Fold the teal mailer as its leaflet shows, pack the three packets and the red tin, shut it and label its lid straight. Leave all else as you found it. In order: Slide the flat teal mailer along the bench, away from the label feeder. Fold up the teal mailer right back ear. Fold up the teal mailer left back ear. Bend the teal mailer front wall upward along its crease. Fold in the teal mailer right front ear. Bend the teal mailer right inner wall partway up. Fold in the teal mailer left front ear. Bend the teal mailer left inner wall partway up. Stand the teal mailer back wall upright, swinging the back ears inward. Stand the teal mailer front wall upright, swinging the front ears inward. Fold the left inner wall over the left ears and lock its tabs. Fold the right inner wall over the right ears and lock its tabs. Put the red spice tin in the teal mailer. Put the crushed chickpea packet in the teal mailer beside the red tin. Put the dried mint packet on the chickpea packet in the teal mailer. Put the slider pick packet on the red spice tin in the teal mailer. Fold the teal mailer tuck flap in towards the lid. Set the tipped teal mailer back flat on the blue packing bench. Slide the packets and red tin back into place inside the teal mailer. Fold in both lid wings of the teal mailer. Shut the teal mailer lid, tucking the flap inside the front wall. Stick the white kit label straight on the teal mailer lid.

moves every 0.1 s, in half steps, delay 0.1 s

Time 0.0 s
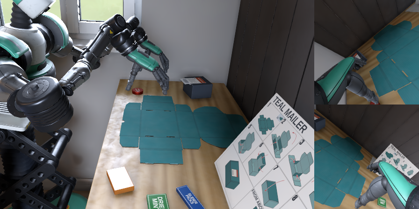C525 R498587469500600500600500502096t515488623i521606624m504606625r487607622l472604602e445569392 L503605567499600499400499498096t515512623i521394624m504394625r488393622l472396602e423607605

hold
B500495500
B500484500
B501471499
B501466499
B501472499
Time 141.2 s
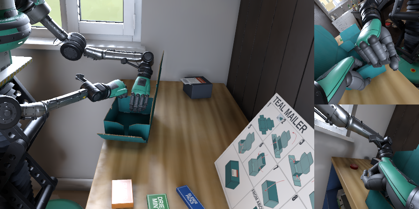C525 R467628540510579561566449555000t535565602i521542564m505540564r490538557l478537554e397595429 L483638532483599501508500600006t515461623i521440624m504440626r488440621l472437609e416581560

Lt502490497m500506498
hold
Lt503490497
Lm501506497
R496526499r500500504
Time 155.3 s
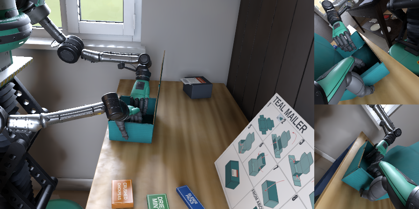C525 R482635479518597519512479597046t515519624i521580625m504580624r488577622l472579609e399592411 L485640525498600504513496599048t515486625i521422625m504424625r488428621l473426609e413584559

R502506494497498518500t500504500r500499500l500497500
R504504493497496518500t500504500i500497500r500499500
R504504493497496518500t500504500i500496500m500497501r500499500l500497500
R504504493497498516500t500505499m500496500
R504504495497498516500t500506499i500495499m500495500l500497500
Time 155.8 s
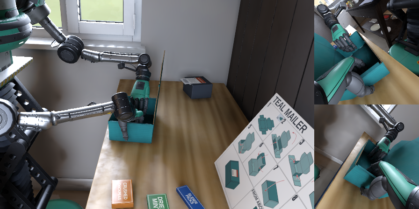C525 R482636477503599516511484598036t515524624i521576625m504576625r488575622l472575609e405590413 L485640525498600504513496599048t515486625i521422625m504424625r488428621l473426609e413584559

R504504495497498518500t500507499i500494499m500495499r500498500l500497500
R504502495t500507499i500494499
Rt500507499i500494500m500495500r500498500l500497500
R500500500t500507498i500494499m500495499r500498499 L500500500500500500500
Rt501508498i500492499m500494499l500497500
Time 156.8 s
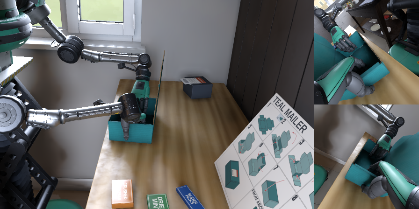C525 R482637476492599514512487598023t516531623i521569625m504570625r488571622l473569610e410588414 L485640525498600504513496599048t515486625i521423625m504423625r488428621l473426609e413584559

Rt502518494i500491498m501493498
Rt502519494i500490498l500499499
R502500499499500502500t502520493i500490498
R501500498498500506500t502521492i499489497m500492498
R501502496498500508500t502523492i499488497
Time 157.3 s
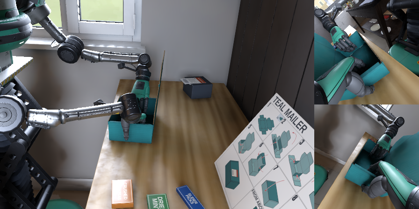C525 R482637476491599514511487599021t516532623i521568625m504569625r488570621l473568609e410588414 L485640525498600504513496599047t515486625i521423625m504423625r488429621l473426609e413584559

R502502494498500508500 Lt500499500i500501500m500502500l500501500
Rt502525490i500486496m500490497r500498500 Lt500504500i500493500m500493500r500486500l500489500
R499502496t503526489i500485495m500489497 Lt499500500i500497500m500496500r500490500
Rt503527488i500484495l499499500 Lt500504500i500494500m500493500r500490500l500489500
Rt503528488r500497500 Lt500504500i500496500m500492500r500495500l500496500
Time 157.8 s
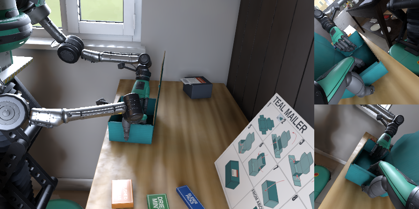C525 R482637475488598513511489599020t516532623i521567625m504568625r488569621l473568609e412587415 L485640525498600504513496599052t515487625i521419625m504421625r488419622l473417609e413584559

Rt503529487i499484495m501489497 Lt500504500l500498500
Rt503530487i499483495 Lm500493500l500499500
Rt503531486r500497499l500499500
hold
Ri499484495m500490497r500497500l501498500 Lm499498501
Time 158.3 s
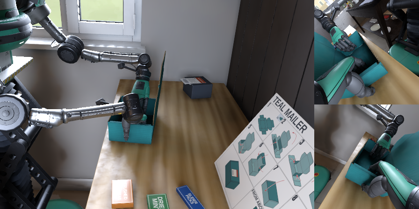C525 R482637475488598513512489599017t516533623i521566625m504567625r488568621l472567609e411587414 L485640525498600504513496599061t515491625i521415625m504414625r488415622l473413609e413584559

R500502500t503531485i499483494m500489496 Lm499499501
hold
Rm500490497r500497500l500499500 Lm500499501
Lm500499501
R501500502506500502500i500485495r500496499 Lm501499501
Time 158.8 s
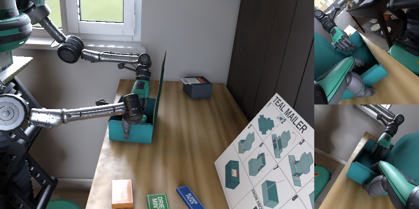C525 R482637474487598513512489599008t516538622i520562624m504562623r488564621l473565609e411587414 L485640525498600504513496599061t515491625i521415625m503415625r488415622l473413609e413584559

R503498503515500505500
R504496501522498503500t503526487i500487496m501493499r500497499l500499500
R502494499527500500500
R503494497523500499500i499487495r500498500
R503494497t502527486i499487495
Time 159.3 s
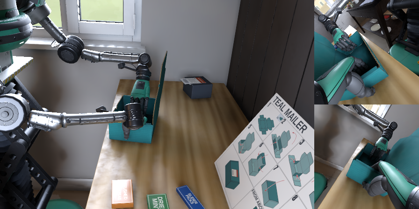C525 R482637475485595527511474596003t517540622i521559624m504558624r488560620l473565609e411587415 L486640525498600504513497599061t515491624i521415625m504415625r488415622l473413609e413584559

hold
Rr500498500 Lt501499499
hold
Lt501499500
hold
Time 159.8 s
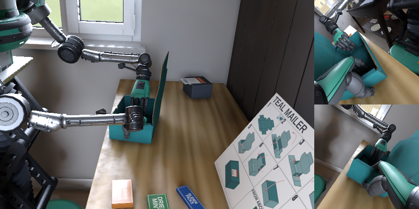C525 R482637475485595529510473596003t517540622i521559624m504558624r488558620l473565609e411587415 L486640525498600504513497599061t515491624i521415625m504415626r488415622l473413609e413584559

Lm501500500
R502496501498506501500t500521491i500490497m500497499
R501498502487508502500t499517493i500493497m500499499l500499500
R499498502480510502500t499514494i500494498
R499500504476510503500t499512495i500495498m500499499 Lm500501500
R499500504475508505500t499510497i500496499
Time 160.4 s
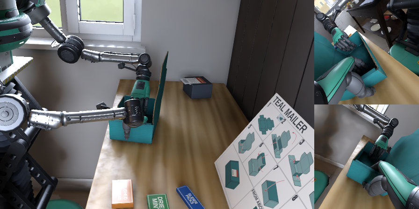C525 R483637474485597519514483598004t516540622i521559624m504560624r487560621l473565609e411587415 L486640525498600504513497599060t515490624i521415625m505415625r488415622l473413609e413584559

R499500504474508504500t499507498i500498499m500499500r500499500
R498500501480506504500t499505499i499500500m500500501 L500502500
Rt499506498i500499500 Lt499500500m499501500
Rt499506498i500499500
Rt500507497m500499499
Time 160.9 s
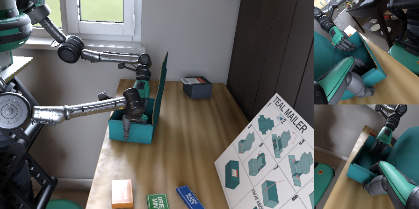C525 R482637474483598504519500598006t515539623i521560624m504561625r487561621l473565609e413586415 L486640525498600504513497599060t515490624i521415625m504415625r488415622l473413609e413584559

Rt500508497i500498499m500498499r501497499
hold
Rt500509497i500496499m500497499
Rr500498499 Lt501501501m500502501
L499474502
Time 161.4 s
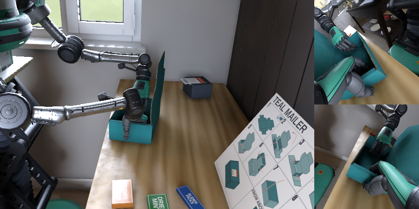C525 R482637474483598504519500598006t515539623i521559624m504560625r488560621l473565609e413586415 L486640525497600504513496599060t514490624i521415625m504415625r488415622l473413609e413584559

L499432502
L499400502m501500500
R500500500 L499392502t500499499m500499499
L498394499499498502500
L495396496497494503500e513482519
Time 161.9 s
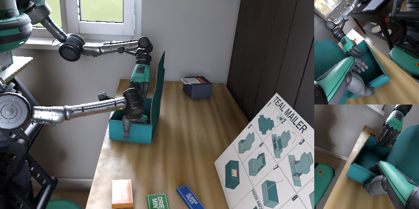C525 R482637474483598504519500598005t515539623i521559624m504560625r488561621l473565609e413586415 L486620526498600504513496599060t515491625i521415625m504416625r488415622l473413609e413583562

L488418490489488507500e504484528
Rt501510496i500497499 L481448481482480511500e489494528
L476476476477474514500e476510518
L475488473477472514500
R500500500t501509497 L477496474478472512500
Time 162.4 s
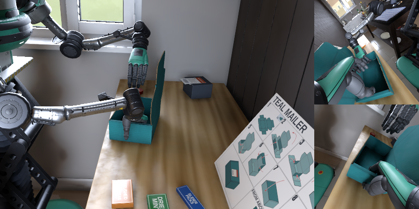C525 R482637474483598504519500598005t515539623i521559624m504560625r488561621l473565609e413586415 L481605521491599490497509600060t515490624i521415625m504416625r488415622l473413609e412581568

L477498472478472512500
L475500472478472512500
L475500473477472514500
L475500473477472514500
L475498473478474512500
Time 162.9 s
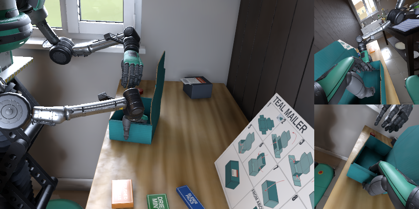C525 R482637474483598504519500598005t515539623i521559624m504560625r488560621l473565609e413586415 L475604513485593467470527592060t515490624i521415625m504416625r488415622l473413609e401588565

L481498481483480509500
L490500491
Rm500497499
hold
hold
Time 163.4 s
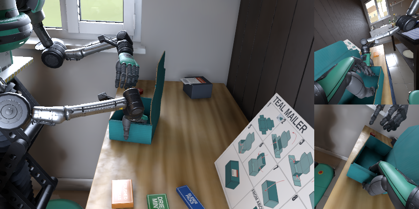C525 R482637474483598504519500598005t515539623i521559624m504560625r488560621l473565609e413586415 L471604510484589457458534584060t515490624i521415625m504416625r488415622l473413609e393592563

Lt506497501i500496500m500499500
Lt531481499i502480497m500489501r500495500l499499500
Lt551457486i504460487m500467500r498480499l496491497
Lt549436467i505455479m500445488r497459491l493481491
Lt519428455i504467481m501445477r496454483l490473484
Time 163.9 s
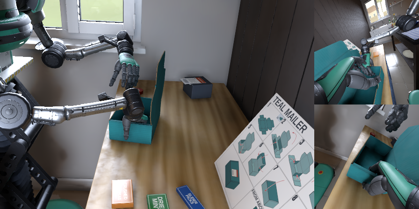C525 R482637474483598504519500598005t515539623i521559624m504560625r488560621l473565609e413586415 L472604510484589457458534584059t556465620i523387619m504394627r487403622l471408608e393592563

Lt489442461i502483488m501470483r497467483l492476482
Lt484469479i501491492m501489491
Lt489491495i500505503m500498498r499491492
Lt501507508i498549517m500526516r500507505l499499499
Lt497518517i495589496m500582512r503556518l502525514
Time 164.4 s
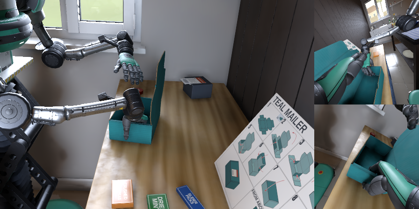C525 R482637474483598504519500598005t515539623i521559624m504560625r488560621l473565609e413586415 L472604510484589457458534584026t559399576i526365605m504352608r483360602l461381589e393592563

Lt487527521i495585459m501605472r506598492l512568507
Rt501509497 Lt477527517i496549449m501578444r506589451l516579475
Lt479519510r504547438l512556454
Ri499498500 Lt488509504l506518460
Lt496504501i500500494m500500493l503500482
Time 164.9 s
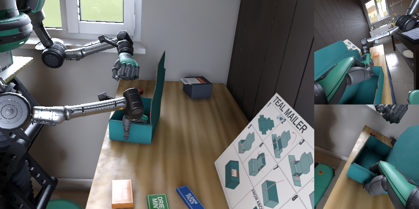C525 R482637474483598504519500598005t515539623i521559624m504560625r488560621l473565609e413586415 L472604510484589457458534584000t537431601i520459568m505460571r490463565l477464566e393592563

Ri499497499 Lt499503501i500499496m500499494l501498494
Rt501510497 L492510477496498501500l501499497
L479526439489494501500t499502500
L467538410484490499500
L463542401484488499500e445520462
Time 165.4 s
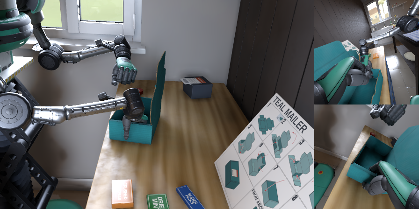C525 R482637474483598504519500598005t515539623i521559625m504560625r488560621l473565609e413586415 L470606504485587454457536583000t535435602i520458564m505459564r491463559l478462555e390593560

Rm500496499 L465542402484488499500e448512472
L467544404483490501500e457508483
L476552409485492500500e475504486
Ri500496499 L492566416490494499500e501502490
L501554442e512500489
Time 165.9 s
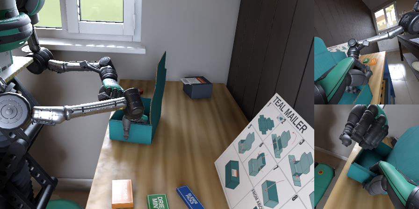C525 R482637474483598504519500598005t515539623i520560625m503560625r488560621l473565609e413586415 L461619476490579440449548572000t535435602i520458564m505459564r491463559l478462555e379596553

L504528474
hold
hold
L499500502
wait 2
L499500502
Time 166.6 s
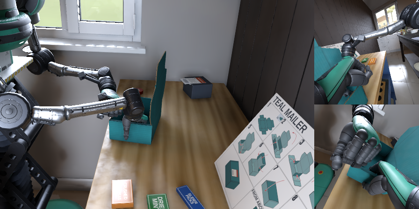C525 R482637474483598504519500598005t515539623i521559625m503560625r488560621l473565609e413586415 L462625471491579439449549571000t535435602i520458564m505459564r491463558l478462554e380597551

hold
hold
L502502501
L504510501500502500500
L505518504500504500500e517498512
L503522503500504500500e518496516
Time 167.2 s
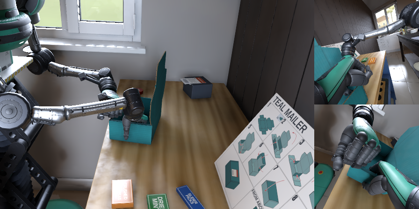C525 R482637474483598504519500598005t515539623i521560625m503560625r488560621l473565609e413586415 L462626471490579439450549571000t535435602i520458564m505459564r491463558l478462554e381596551

L501522502e512496514
L500520500
L498522499
L498526499r499500501
L498530499
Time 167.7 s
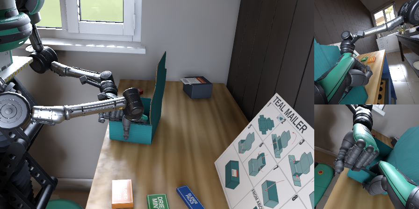C525 R482637474483598504519500598005t515539623i521560625m503560625r488560621l473565609e413586415 L463629472491579439451550572000t535435602i520458564m505459564r490462558l478462554e383596554

L498534499
L498536499
R502500501500500500500t502510496i500496499m501495498r500497499 Lm500501501
Lr501500502
hold
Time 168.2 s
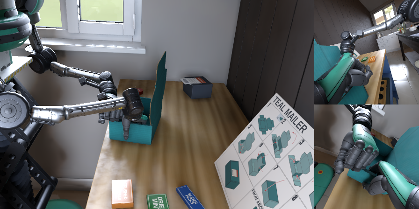C525 R482637474483599503519500598005t515540623i521560625m504560626r487560621l473565609e413586415 L463630472494579439452551572000t535435602i520458564m505459563r489462558l478462554e383596554

hold
L500494506501504511500
L504456516503504509500
L520434537508504502500
L531440564516504495500r500500499
R502500499500496500500 L536452580520506489500
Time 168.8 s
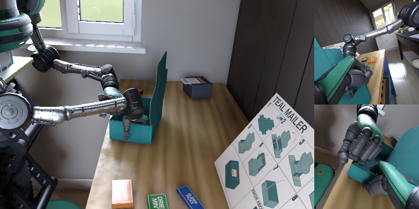C525 R482637474483598504519500598005t516540623i521560625m504560625r487560621l473565609e413586415 L464623475491582443452547575000t535435602i520458564m505460564r490462560l478462554e385595558

R507500498500492500500 L541458586522506488500
R511500497500490500500 L543460586525506487500
R511500497500490500500 L541462584525506487500
R512500495500490500500 L539462583525506487500
R509500497500488500500t500507498i500496499 L539464583525504487500
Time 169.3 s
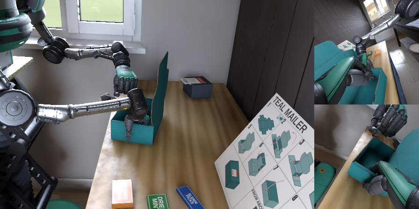C525 R484637474483598503513500599005t516540623i521560625m504560625r487559621l473565609e416585416 L474613496497591460460536584000t535435602i520458564m505460564r490462559l478462554e394588571

R509500497500488500500t499506498 L541464584525504487500
R509500497500490500500t499505498i500497499m500496498 L539466579522504488500
R511500497500490500500r500502501 L524478551515504492500
R509500499500490500500 L509492519
R507498498
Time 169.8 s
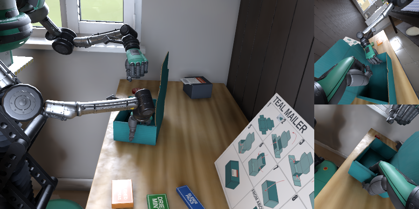C525 R487637473482598501502499600005t516539623i521561625m504559625r487558620l473565609e421581418 L485604518507598480467521592000t535435602i520458564m505460564r490462559l478462554e401580579

hold
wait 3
R500500500
hold
L499498498
hold
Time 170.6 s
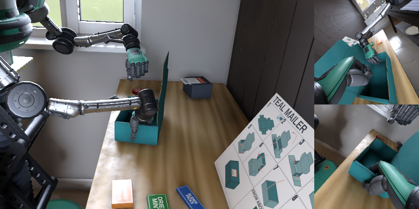C525 R488637473482598501500499600005t516539623i521561625m504559625r487560621l473565609e422580419 L485604518507598480468521592000t535435602i520458564m505460564r490462559l478462554e401580580

hold
L500500500
hold
Rt499503499i500498499m500499499
Rt500501500i500500501m500500501
Rt500499500i500501500m500501500r500501500l500501500
Rt500498500i500502500m500502500r500502500l500502500
Rt500498499i500503499m500503499r500503500l500503500
Rt500497500i500503500m500503500r500504500l500504500
Rt499490501i500508500m500509500r500509500l500509500
Rt499486501i500510500m500511500r500510500l500510500
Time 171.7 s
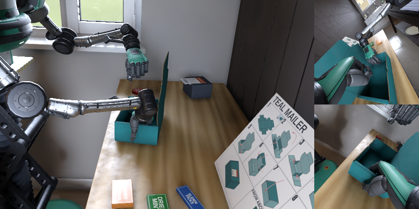C525 R488637473483598501500499600011t516536623i521564625m504562625r487563621l473567609e422580419 L485604518507598480468521592000t535435602i520458564m505460564r490462559l478462554e401580579

Rt499487501i500507500m500509500r500508500l500507500
Rl499502500
Ri500501500r500502500
Rt500498500
hold
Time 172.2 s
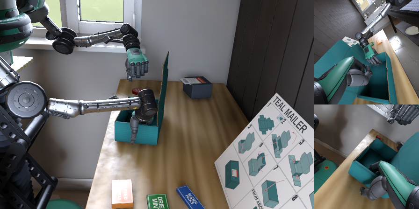C525 R488637473483598501500499600036t515521624i521573625m504573625r487574621l472576609e422580419 L485604518507598480468521592000t535435602i520458564m505460564r490462559l478462554e401580579

hold
R500498500500502500500
R498496501500508500500
R498496501500514500500
R498496501500516500500
R499494504500516500500
R499494504500516500500
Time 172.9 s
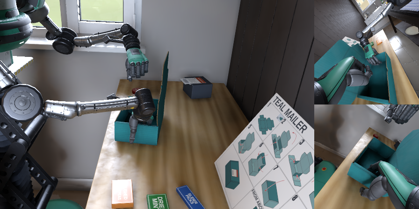C525 R487637473483598502508500600037t515521624i521573625m504573625r487574621l472576609e420582418 L485604518507598480468521592000t535435602i520458564m505460564r490462559l478462554e401580579

R497478503500514500500
R499448502
R500424500
R500416500
R498416499
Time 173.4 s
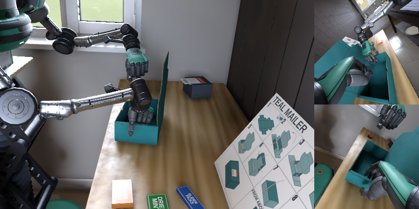C525 R487627474483599503517499599037t515521624i521573625m504573625r487574621l472576609e418583415 L485604518507598480468521592000t535435602i520458564m505460564r490462559l478462554e401580579

R500416500
R500432500
R500466500
hold
hold
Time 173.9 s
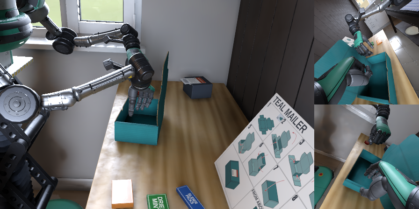C525 R487609474483599503517500599037t515521624i521573625m504573625r487574621l472576609e421580413 L485604518507598480468521592000t535435602i520458564m505460564r490462559l478462554e401580579

hold
Lt500501502i500502503
Lt499512511i499508522m500502511
Lt497539523i501489551m500490540r500500502l500500501
Lt486560521i504451558m500459557r500500503l501500502
Lt482561510i505434540m501435547r500498506l501499504
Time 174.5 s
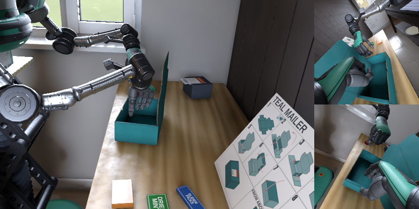C525 R487610474483598503517500599037t515521624i521573625m504573625r487574621l472576609e421580413 L485604518507598480468521592000t535442609i519464575m505462570r490462559l478462554e401580579

Lt487540501i502447512m501443523
Lt491522497i500474498
Lt496509498i500490498m500488500
Lm500496499r500499501l500500501
hold
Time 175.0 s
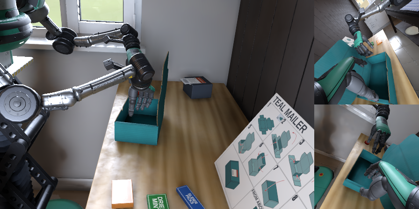C525 R487610474483598503517500599037t515521624i521573625m504573625r487574621l472576609e421580413 L485604518507598480468521592096t516510624i524396625m506396626r490460565l479461558e401580579

R495498490503506497500 Lt499491501i500506501m500505500
R487496473507518490500 Lt499489501i500512501m500511500
R481496461511526485500 L500506521502492501500t500492501m500512500
R476496455514530483500 L499516556503476503500t500495500m500505500
R476496455514530483500 L499526585505464506500t500496500i500499499m500505500
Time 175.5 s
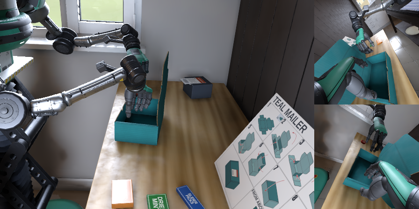C525 R485609469490599509527494596037t515521624i521573625m504573625r487574621l472576609e413584408 L485604519507598481466521592082t515502624i524407627m506404625r491460566l479461559e400580580

R477496458514530483500 L500530596505462506500t500498500m500501500
R479496458514528483500 L500530596506462506500t500493501i500502500m500505500r500500499l500499499e453496525
R479496458514528483500 L502530597506462506500t500498500i500499500m500501500r500500501l500499500
R478496456514528483500 L502530595506462506500t500493500i500502500m500503500r500500499l500500499
R478496456514530483500 L502530595506462506500t500502500m500499500r500500501l500500501
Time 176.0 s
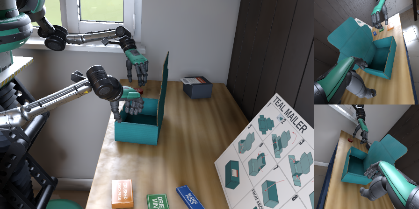C525 R480608458509597522549476584037t515521624i521573625m504573625r487574621l472576609e391590399 L485612543507599488437514576073t515496625i524408626m506409625r491460565l479461559e388579587

R483498468510524488500 L500530594506460506500t500503500i500501500
R490500484 L500530596506460506500
R499500498501502498500 L502530597506462506500
L504530595506462506500
L504530595506462506500
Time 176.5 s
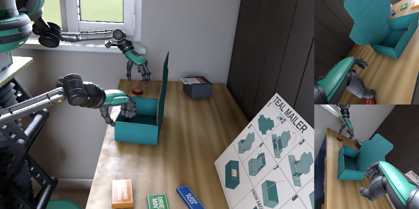C525 R477607452522594526559466573037t515521624i521573625m504573625r487574621l472576609e377591397 L485620569505600495414507550075t515498625i524408626m506408625r491460566l478461560e380576591

L502530595506462506500
L501524573505470506500
L499512537503484503500
hold
hold
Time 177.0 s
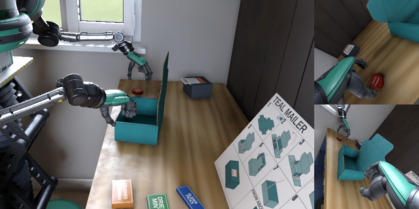C525 R478607452522594526559466573037t515521624i521573625m504573625r487574621l472576609e377591397 L485626589500600499403500525075t515498625i524408626m506408625r491460566l478461560e379576592

hold
hold
L498536499
L496572499
L494580498
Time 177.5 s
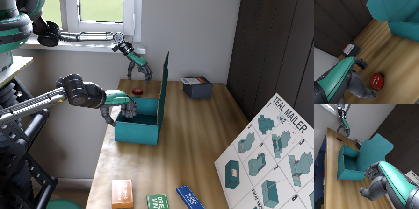C525 R478607452522594526559466573037t515521624i521573625m504573625r487574621l472576609e377591397 L485629589500600500403500525075t515498625i524408626m506408625r491460566l478461560e379576592

L498560499
L500534500
L500510500
hold
R500500500 Lt500497500i500501500m500502500
